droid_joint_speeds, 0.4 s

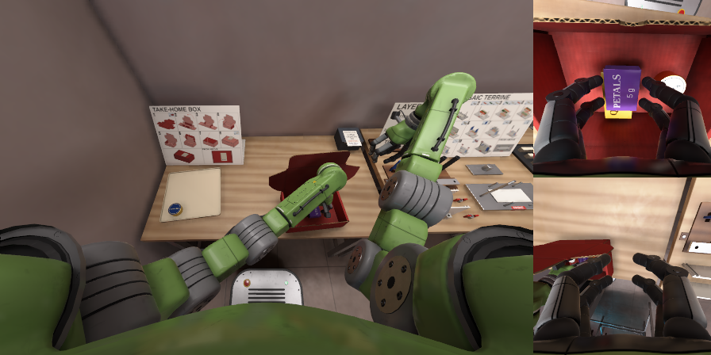R joints 31 20 79 13 80 -160 129, 523 -418 271, -1 18 -98, 8 -98 -18, 30, tips 18 -23 147, 18 23 147, -18 23 147, -18 -23 147. L joints -51 18 39 39 39 -117 6, 409 -208 54, 0 0 -100, -10 99 0, 54, tips 18 35 146, 18 -35 146, -18 -35 146, -18 35 147. Torso joints 751. Base. Head 0 57. Camera 103 -3 783, 54 0 -84, 0 -100 0

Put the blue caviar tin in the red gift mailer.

[0.00, 0.00, 0.00, 0.00, 0.00, 0.00, 0.00, 0.76, 0.000, 0.000, 0.000, 0.000, 0.000, 0.000, 0.000, 0.000, 0.000, 0.000, 0.000, 0.000, 0.00, -0.01, 0.02, 0.00, 0.02, -0.03, 0.02, 0.52, 0.000, 0.000, 0.000, 0.000, 0.000, 0.000, 0.000, 0.000, 0.000, 0.000, 0.000, 0.000, 0.000, 0.000, 0.000, 0.000, 0.00, 0.00]
